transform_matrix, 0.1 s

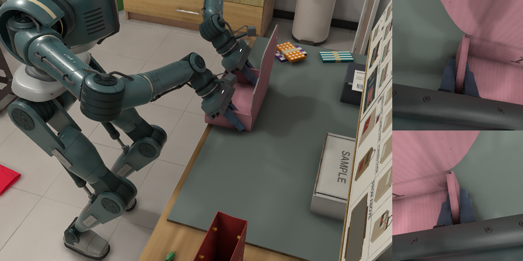R 558 -100 31, 68 1 -73, 1 -100 0, 9. L 550 110 32, 69 1 -72, 0 -100 -1, 10. Base. Camera 754 -1030 851, -25 70 -67, 94 33 0
right matrix: 0.730 0.005 0.684 0.558 0.001 -1.000 0.007 -0.100 0.684 -0.005 -0.730 0.031; gripper: 0.009
left matrix: 0.720 0.003 0.694 0.550 -0.003 -1.000 0.007 0.110 0.694 -0.007 -0.720 0.032; gripper: 0.010
base: 0.000 0.000 0.000

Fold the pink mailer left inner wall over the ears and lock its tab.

right matrix: 0.715 0.008 0.699 0.560 0.002 -1.000 0.010 -0.101 0.699 -0.006 -0.715 0.020; gripper: 0.004
left matrix: 0.712 -0.005 0.703 0.551 -0.005 -1.000 -0.002 0.108 0.703 -0.002 -0.712 0.013; gripper: 0.008
